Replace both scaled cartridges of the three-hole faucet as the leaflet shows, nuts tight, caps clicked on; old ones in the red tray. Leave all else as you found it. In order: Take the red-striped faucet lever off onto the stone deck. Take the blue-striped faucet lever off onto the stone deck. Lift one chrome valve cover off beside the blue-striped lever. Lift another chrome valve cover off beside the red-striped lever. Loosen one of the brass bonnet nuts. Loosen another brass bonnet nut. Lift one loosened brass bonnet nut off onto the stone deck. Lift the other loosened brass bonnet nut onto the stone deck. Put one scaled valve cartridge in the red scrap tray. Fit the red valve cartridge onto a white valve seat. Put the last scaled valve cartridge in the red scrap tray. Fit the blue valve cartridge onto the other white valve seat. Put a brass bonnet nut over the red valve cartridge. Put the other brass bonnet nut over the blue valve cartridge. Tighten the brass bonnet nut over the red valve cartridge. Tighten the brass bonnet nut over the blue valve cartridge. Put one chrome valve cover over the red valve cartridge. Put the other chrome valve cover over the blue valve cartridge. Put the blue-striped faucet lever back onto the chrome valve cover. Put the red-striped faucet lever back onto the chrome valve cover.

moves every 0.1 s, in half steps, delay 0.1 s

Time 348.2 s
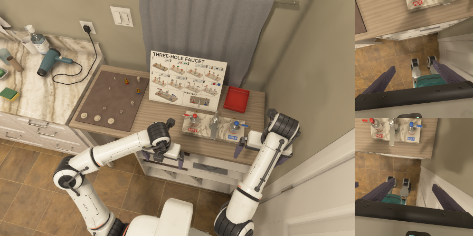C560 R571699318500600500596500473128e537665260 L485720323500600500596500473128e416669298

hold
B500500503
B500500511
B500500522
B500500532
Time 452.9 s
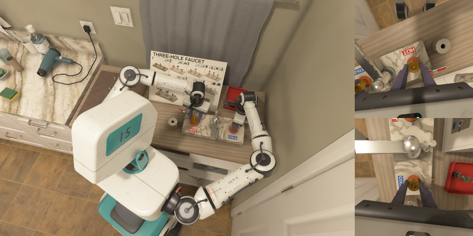C560 R575764388500600500557500582038e575692312 L522764399500600500420500560038e448680404

R501504498500608500500 L500504500500610500500
R501504498500608500500 L500504500500610500500e499514506
R501504498499610502500 L500504500500610500500
R501502498499610502500e497492501 L499504502500608500500
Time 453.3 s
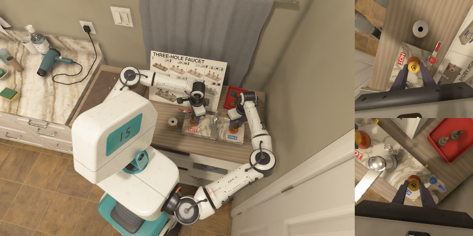C560 R575764388500600500599500514038e575690313 L522764399500600500491500600038e448684406

R501502498500608500500 L499504502500608500500
R501502498500608500500e496488503 L499504502500610500500
R501502498499608502500 L499504502500610500500
R501502498501608503500e498490499 L499504502500610500500
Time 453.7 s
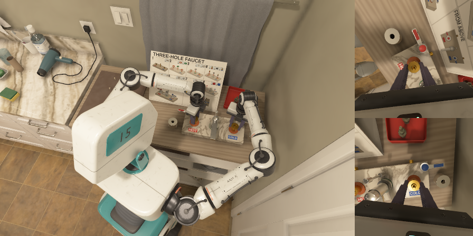C560 R575764388500600500577500437038e574688313 L522764399500600500567500574038e448687407

R501502498502608501500 L499504502500610500500
R501502498500610500500 L499504502500610500500
R501502498501610503500e496488503 L499502502500608500500
R500500500502608501500 L499502502500608500500
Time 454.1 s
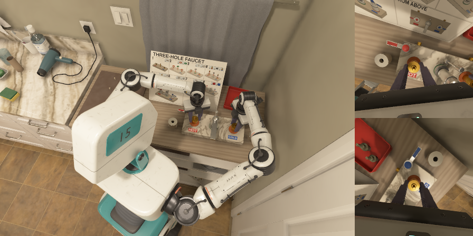C560 R575765388500600500505500400038e573686313 L522764399500600500600500501038e447690408

R500500500500608500500 L499502502500610500500
R500500500500608500500e495486502 L499502502500610500500e499506502
R500500500502608501500 L499502502500608500500
R500500500500600500500 L500502500500600500500
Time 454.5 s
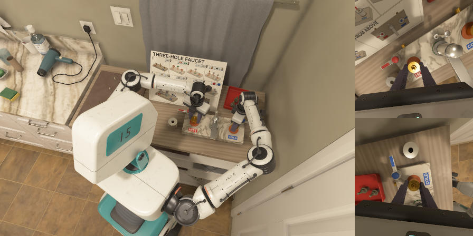C560 R575765387500600500430500428038e572683314 L522764399500600500568500427038e447692408

R500500500500562500500 L500502500500562500500
R500500500500522500500e496492500 L500502500500522500500
hold
hold
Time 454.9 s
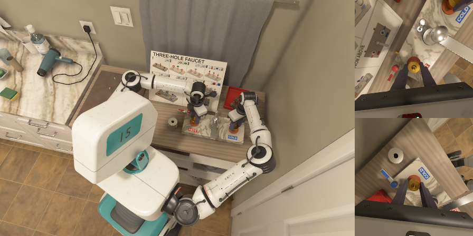C560 R575765387500600500413500450038e571682314 L522764399500600500545500411038e447693409

R500500500500500500510 L500502500500500500510
hold
hold
hold
R500500500500492500500 L500500500500492500500
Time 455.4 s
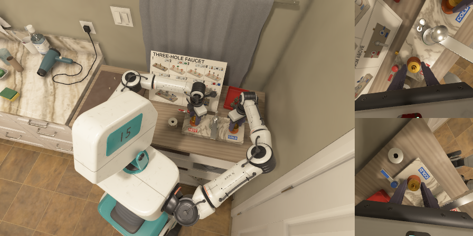C560 R575765387500600500413500450048e571682314 L522765399500600500545500411048e447693409

R500500500500454500500 L500500500500454500500
R500500500500414500500 L502498501500416500500
R500500500500398500500e506510497 L502498501500400500500e500486496
R500500500500394500500 L500500500500396500500
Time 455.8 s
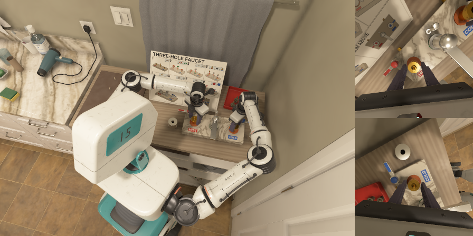C560 R575765387500600500443500418048e572684313 L522764399500600500578500438048e448692408

R500500500500392500500 L498500499500396500500
R500502500500392500500e504510497 L500500500500396500500
R500500500500394500500 L500500500500396500500
R500500500500394500500 L500500500500396500500
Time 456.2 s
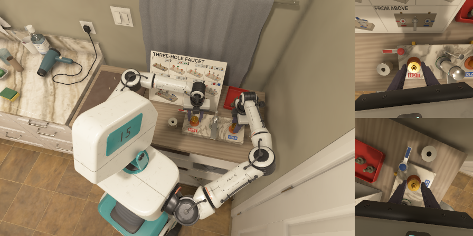C560 R575765387500600500521500402048e573687313 L522764399500600500599500512048e448690408

R500500500500394500500e503508499 L500500500501396498500e500482496
R500500500500392500500 L500500500500396500500
R500500500501392498500 L500498500500396500500
R500502500501394498500e503506499 L501500498500396500500
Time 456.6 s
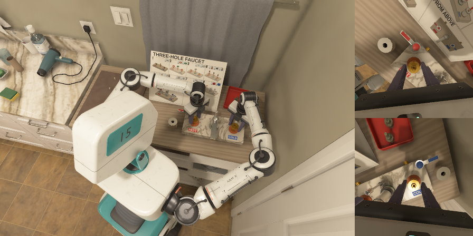C560 R575764388500600500586500448048e574689312 L522764399500600500561500580048e448687407

R500500500500394500500 L501500498500396500500
R500498500500392500500 L500500500500396500500
R500500500498394499500e500504500 L501500503501396498500
R500500500498394499500 L500500500500396500500
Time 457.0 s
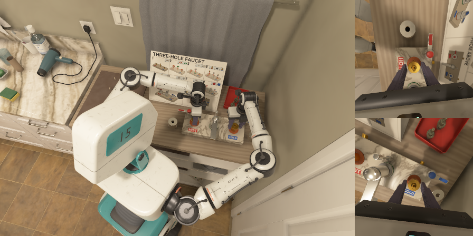C560 R575764387499600500596500527048e575691313 L522764399500600500485500599048e448684406

R500500500501392498500 L498498499500398500500
R501502498500392500500e505508496 L500500500500398500500e504478489
R500500500500394500500 L500500500500396500500
R499500502500394500500 L500500500500396500500
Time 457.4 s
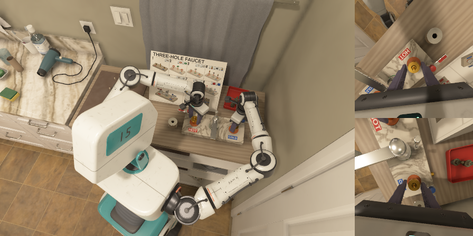C560 R575764387500600500546500589048e575692312 L522764399500600500419500559048e449679403

R500500500500394500500e501504498 L500500500500396500500
R500500500500392500500 L500500500500396500500
R500500500500392500500 L500498500500396500500
R500500500500394500500e501504498 L500498500500396500500
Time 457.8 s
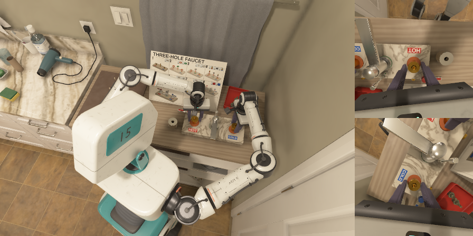C560 R575764387500600500466500594048e576694313 L522764399500600500401500484048e449676401

R500500500500394500500 L500500500500396500500
R500498500502400501500 L500500500499404502500
R500500500500438500500 L500500500500440500500
L500500500500480500500
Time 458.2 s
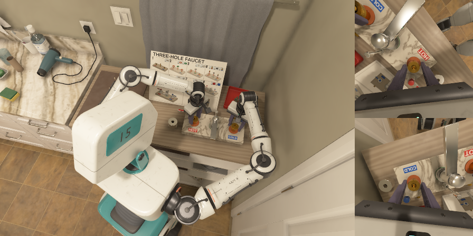C560 R575764387500600500411500546048e576695312 L522764399500600500437500422048e451672398

R499500502500498500500
hold
hold
hold
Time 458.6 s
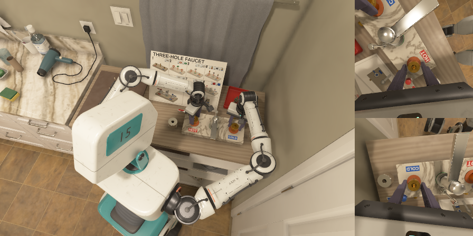C560 R575764387500600500410500543048e576695312 L522764399500600500440500420048e451672398

R500500500500500500460 L500500500500500500460
R500500500500500500460 L500500500500500500460
R500500500500500500460 L500500500500500500460
L500500500500500500462
R500500500500500500462
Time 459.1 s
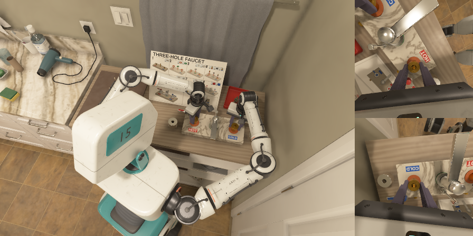C560 R575764387500600500410500543038e576695312 L522764399500600500440500420038e451672398

hold
R500500500500524500500e499492497 L500500500500524500500
R500500500500568500500 L500500500500568500500
R500500500500598500500 L500500500500600500500
R500500500500608500500e498492499 L500500500500608500500e496516511
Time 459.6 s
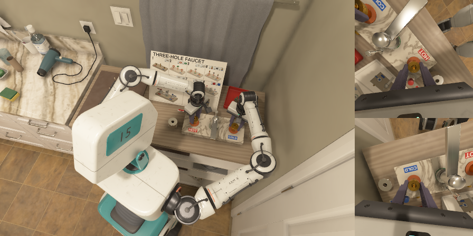C560 R575764388500600500429500571038e576695312 L522764399500600500417500445038e450675400

R500500500500608500500 L500500500500608500500
R501500498500608500500 L500500500500608500500
R501500498500608500500e499490497 L500500500500608500500
R501500498500608500500 L500500500500608500500
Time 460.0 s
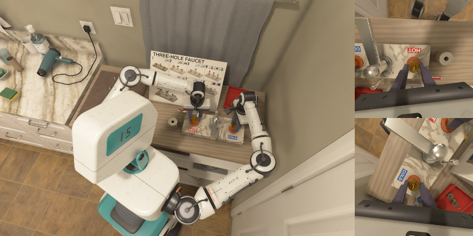C560 R575764388500600500504500600038e575693312 L522764399500600500403500524038e449679403

R501500498500608500500 L500500500500608500500
R501500498500610500500e498490499 L500500500500608500500
R501500498500610500500 L500500500500608500500
R501500498500608500500 L500500500500608500500
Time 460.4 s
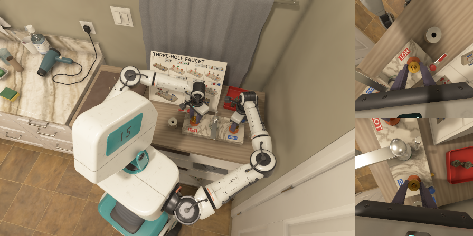C560 R575764388500600500577500564038e575691313 L522764399500600500452500588038e448683405

R501500498500608500500e497490501 L500500500500608500500
R501500498500608500500 L500500500500608500500
R501500498500608500500 L500500500500608500500e497510505
R501500498500608500500 L500500500500608500500
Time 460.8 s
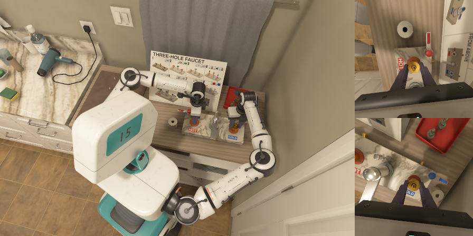C560 R575765388500600500599500488038e574689313 L522764399500600500532500595038e448686407

R499500497500608500500e496488503 L500500500500608500500
R499500497500610500500 L500500500500608500500
R499500497500610500500e496486500 L500500500500610500500
R498500499500608500500 L499500502500608500500
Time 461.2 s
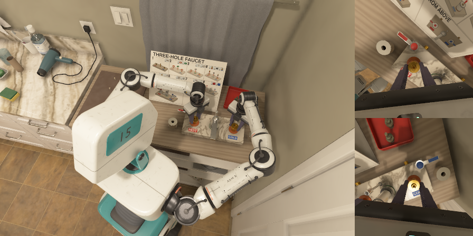C560 R575765388500600500557500418038e574687313 L522764399500600500591500541038e447690408

R498500499500608500500 L499500502500608500500
R498500499502608501500e497486498 L500500500500608500500
R498500499502608501500 L500500500500608500500
R498500499502608501500 L500500500500608500500e504506500
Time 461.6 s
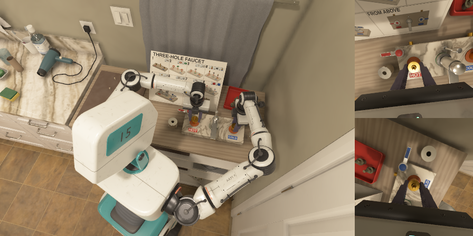C560 R575765387500600500479500402038e573685314 L522764399500600500592500460038e447692409

R500500500502608501500 L502500501500608500500
R500500500502608501500e495484502 L502500501500608500500
R499500502502584501500 L502500501500584500500
R499500502500540500500 L500500500500540500500
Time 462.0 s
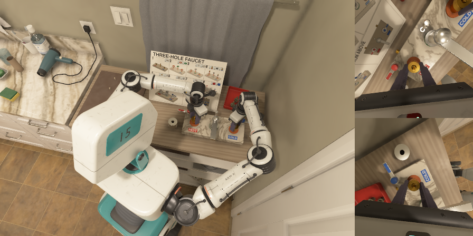C560 R575765387500600500415500447038e571682314 L522764399500600500535500406038e447694409

hold
hold
R500500500500500500510 L502500501500500500510
hold
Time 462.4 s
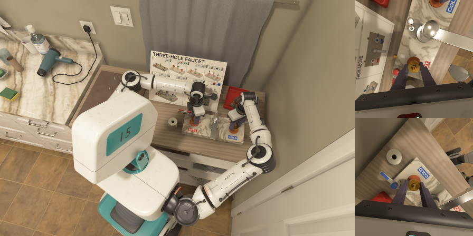C560 R575765387500600500410500456038e571682314 L522764399500600500526500403038e447694409

hold
hold
R500500500500492500500 L499500497500492500500
R500500500500454500500 L498500499500454500500
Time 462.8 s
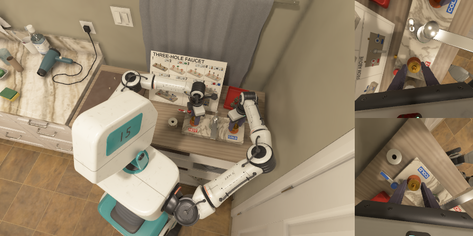C560 R575765388500600500411500454048e571682314 L522764399500600500528500404048e447694409

R500500500500414500500 L500500500500414500500
R500500500500396500500e505510496 L500500500500396500500
R500500500500392500500 L500500500500392500500
R501500498500390500500 L500500500500392500500e503484495
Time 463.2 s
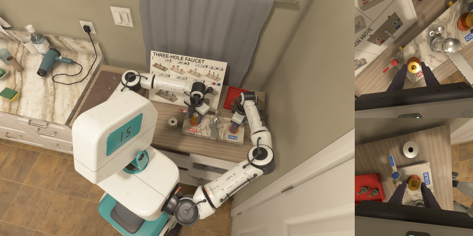C560 R575765388500600500465500406048e573685313 L522764399500600500585500447048e447693409

R501502498500392500500e505512498 L500500500500392500500
R500500500500392500500 L500500500500392500500
R499500502500392500500e503508499 L500500500500392500500
R500502500501392498500 L500500500498392499500
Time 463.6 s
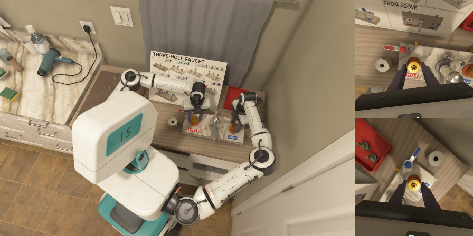C560 R575765387500600500546500411048e574687313 L522764399500600500596500527048e448689408

R500500500501392498500 L500500500500392500500
R500500500498392499500e500506500 L500500500500392500500
R501500498498392499500 L501500498500392500500
R500498500500392500500 L500500500500392500500
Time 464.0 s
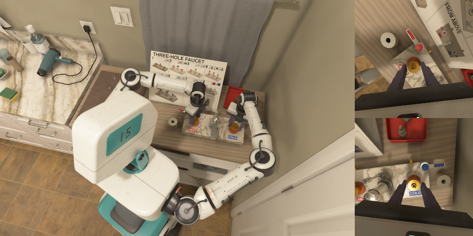C560 R575765387500600500596500473048e574689313 L522765399500600500545500589048e448687407

R500500500500392500500e503508499 L500500500500392500500e502480492
R500500500500392500500 L500500500500392500500
R500500500500392500500 L500500500501392498500
R502502501500392500500e501508503 L500498500501392498500
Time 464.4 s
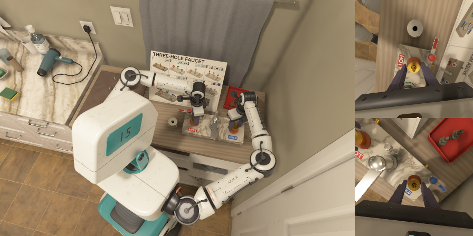C560 R575765387500600500585500553048e575692312 L522765399500600500465500594048e448683405

R500500500501392498500 L500500500500392500500
R500500500501392498500 L500500500500392500500
R500500500500392500500e501504498 L500500500500392500500
R500500500500392500500 L500500500500392500500
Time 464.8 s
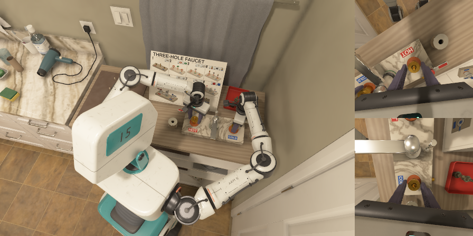C560 R575765387500600500519500598048e576693312 L522765399500600500407500538048e449680403

R500498500500392500500 L500500500500392500500
R500502500500392500500e500502500 L500500500500392500500
R500502500501392498500 L500498500500392500500e508474482
R500500500501392498500 L500500500500392500500
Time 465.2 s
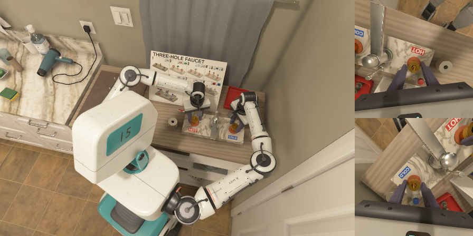C560 R575765388500600500440500580048e576694312 L522765399500600500410500457048e450675400

R500500500500398500500 L500500500500400500500
R500500500500438500500 L500500500500438500500
R500500500500480500500
hold
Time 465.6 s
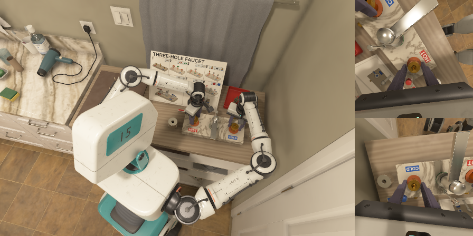C560 R575765387500600500410500543048e576695312 L522765399500600500440500420048e451672398

R500500500500500500500
R500500500500500500460 L500500500500500500460
R500500500500500500460 L500500500500500500460
R500500500500500500460 L500500500500500500460
hold
L500500500500500500462
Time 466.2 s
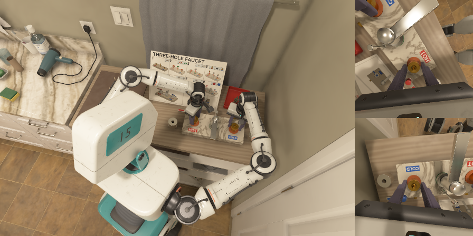C560 R575765387500600500410500543042e576695312 L522765399500600500440500420038e451672398

R500500500500500500490
R500500500500508500490 L500500500500508500500
R500500500500546500490 L500500500500546500500
R500500500500586500500e498490499 L500500500500586500500
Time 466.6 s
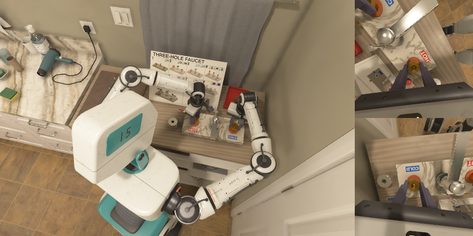C560 R575765387500600500413500549037e576695312 L522765399500600500434500425038e450673399

R500500500500604500500 L500500500499604502500
R500500500500608500500 L500500500499608502500
R500500500500610500500e497490501 L500500500500608500500
R500500500500610500500 L500500500500608500500
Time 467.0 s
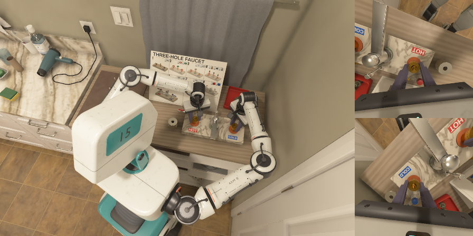C560 R575765388500600500473500596037e575693312 L522765399500600500400500493038e449678402

R501500498500608500500 L500500500499608502500
R501500498500608500500e498492499 L500500500500608500500
R501500498500608500500 L502500501500608500500
R501500498500608500500 L502500501500608500500
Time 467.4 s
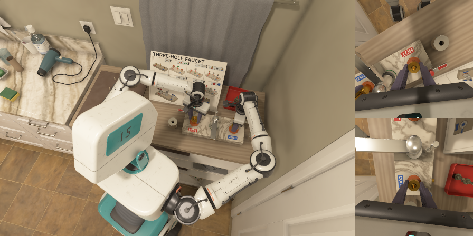C560 R575765388500600500553500585037e575692313 L522765399500600500428500569038e448683405

R501500498500608500500e498490499 L502500501500608500500e497510505
R501500498500608500500 L502500501500608500500
R501500498500608500500 L502500501500610500500
R501500498500608500500e498492499 L502500501500610500500
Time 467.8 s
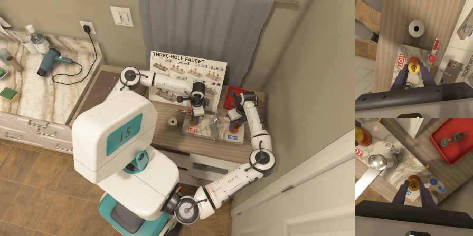C560 R575765388500600500598500519037e575691313 L522765399500600500502500600038e448686406

R501500498500610500500 L502500501500608500500
R499500497500610500500e497486498 L500500500500608500500
R499500497500608500500 L501500498498608499500
R499500497500608500500 L501500498500608500500
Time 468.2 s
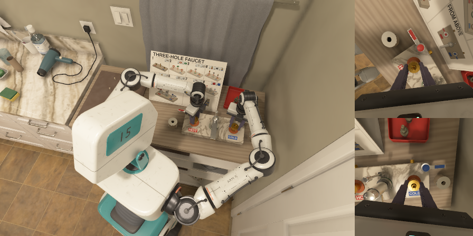C560 R575765388500600500580500440037e574688313 L522765399500600500575500566038e448689407

R498500499500608500500e497488498 L501500498500608500500
R498500499500608500500 L501500498498608499500
R498498499500608500500 L501500498498608499500
R498498499500608500500e496484500 L501500498500608500500e500504500
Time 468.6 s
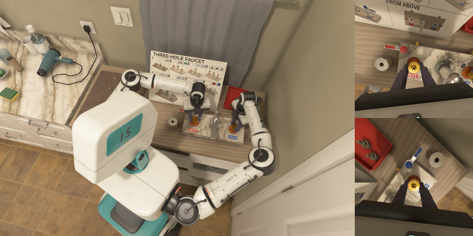C560 R575765388500600500510500401037e573687313 L522765399500600500599500490038e447692408

R498498499500608500500 L501500498500608500500
R498498499500608500500 L500500500500610500500
R500498500500608500500e493484501 L500500500500610500500
R499498502500602500500 L500500500500600500500
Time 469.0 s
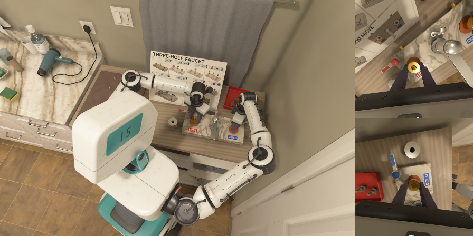C560 R575765387500600500434500425037e572683314 L522765399500600500559500420038e447694409

R499498502500564500500 L500500500500562500500
L500500500500522500500
hold
hold
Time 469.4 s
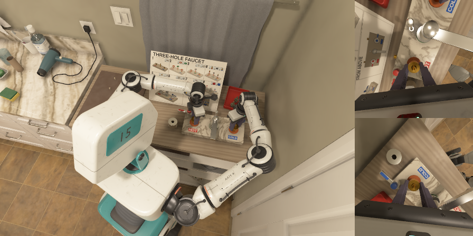C560 R575765387500600500410500456037e572683314 L522765399500600500525500403038e447694409

R500498500500500500511 L500500500500500500510
hold
hold
R500500500
hold
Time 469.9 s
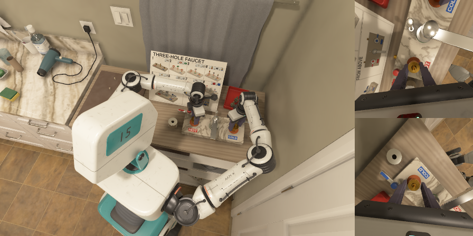C560 R575765388500600500410500456048e571682314 L522765399500600500525500403048e447694409

hold
R500500500500476500500 L500500500500474500500
R500500500500432500500 L500500500500432500500
R500500500500402500500e505508496 L500500500500402500500
